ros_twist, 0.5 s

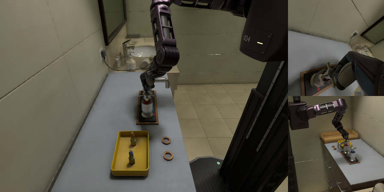R 456 -96 974, 1 0 -100, 55 -83 0, 0, tips 18 37 68, 14 40 105, 5 36 63, -9 34 56, -19 32 50. Base. Camera 504 477 1321, -5 -84 -54, -100 8 -3

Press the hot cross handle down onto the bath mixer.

twist: {linear: {x: 0.000, y: 0.001, z: 0.018}, angular: {x: 0.00, y: 0.00, z: 0.00}}
gripper: {position: 0.000}
thumb: {thumb_x: 0.000, thumb_y: 0.000, thumb_z: 0.000}
index: {index_x: 0.001, index_y: -0.002, index_z: -0.001}
middle: {middle_x: 0.000, middle_y: 0.000, middle_z: 0.000}
ring: {ring_x: 0.000, ring_y: 0.000, ring_z: 0.000}
little: {little_x: 0.000, little_y: 0.000, little_z: 0.000}
cmd_vel: {linear: {x: 0.000, y: 0.000}, angular: {z: 0.000}}
